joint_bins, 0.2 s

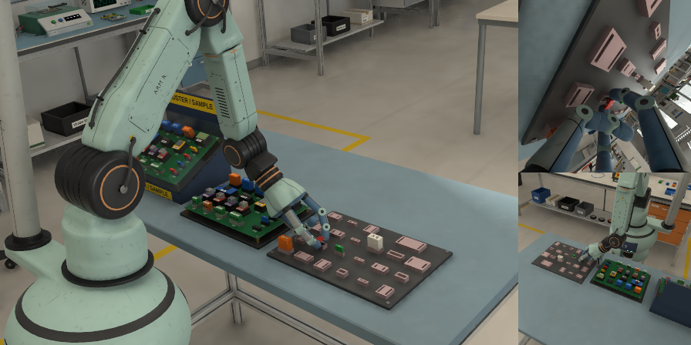R joints -2 33 132 -87 43 168, 358 -159 16, 9 -67 -73, 9 -73 68, 27, tips 0 29 103, 15 8 148, -16 8 148. Torso joints 286. Base. Camera -528 -937 740, 62 66 -43, 69 -72 -9

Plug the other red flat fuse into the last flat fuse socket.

128 123 129 133 128 122 21 128 128 128 128 128 128 128 128 128 128 128 128 128
